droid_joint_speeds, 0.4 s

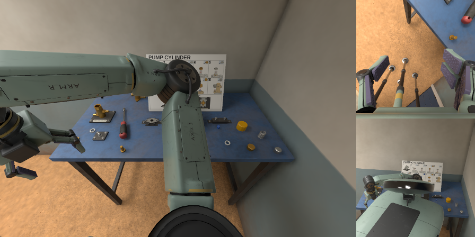R joints -16 111 -61 118 -68 106 77, 311 379 180, 14 12 -98, 89 -45 7, 97. Torso joints 559. Base. Camera 235 24 493, 70 21 -69, 29 -96 0

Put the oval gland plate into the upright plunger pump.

[0.78, -0.24, -0.03, 0.32, -0.34, -0.32, 0.00, 0.33, 0.001, 0.000, 0.000, 0.000]
